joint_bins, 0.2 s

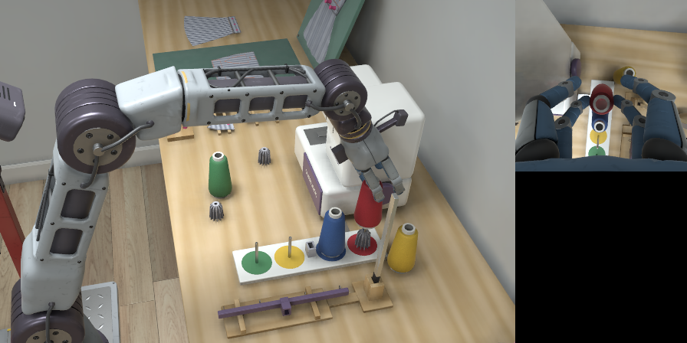R joints -4 16 82 1 57 88, 956 54 188, 42 5 -90, 11 -99 0, 56, tips 18 -36 146, 18 36 147, -18 25 151, -18 -25 151. Torso joints 151. Camera 560 -707 944, 16 73 -66, 98 -21 -1

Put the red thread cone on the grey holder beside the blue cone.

128 128 135 128 121 128 114 128 128 128 128 128 128 128 128 128 128 128 128 128
